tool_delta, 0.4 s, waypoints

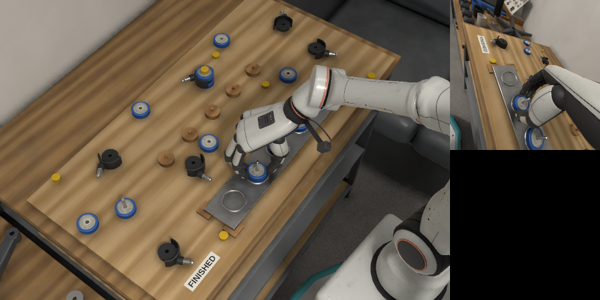R 73 1138 752, 0 100 0, -100 0 -7, 42, tips 22 34 177, 33 98 178, 9 98 178, -14 61 79, -31 60 72. Base. Camera 1190, 0 82 58, 100 1 0

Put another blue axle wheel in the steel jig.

R500499500500500499502t500499500i500501500m500501500r500500500l501500500
